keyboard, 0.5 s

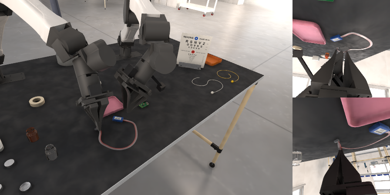R -110 390 374, 33 75 -57, 86 1 51, 0. L -28 361 438, -56 74 -37, 54 0 -84, 22. Camera 418, 5 59 81, 100 -8 0

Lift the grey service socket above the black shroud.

R> d1 r1 s1 z18
